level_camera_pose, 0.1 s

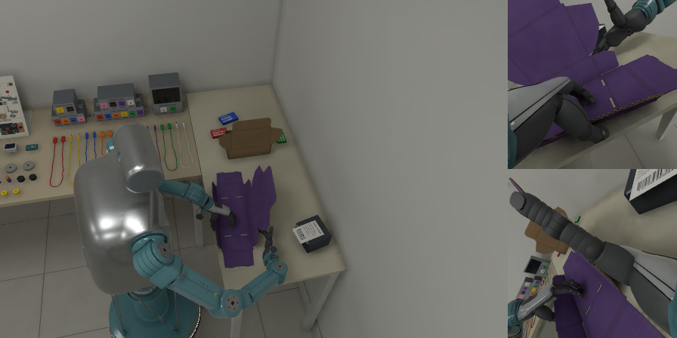R 83 1518 880, -82 4 57, 53 45 72, 91, tips 122 2 32, 21 105 124, 5 111 125. L -42 1566 941, 5 97 -26, -96 -3 -28, 60, tips 15 -11 124, 21 -82 125, 4 -90 124. Base. Camera 2387, 5 78 63, 100 -6 0
R521879470418504557553545572091t500500500i500500500m500500500 L490892485505597474404497472060t500500500i500500500m500500500 B500500500

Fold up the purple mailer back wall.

R522880465418504557552545573089t500498499m499496501 L490894479502596473404494472052t500494500i500505500m500499501
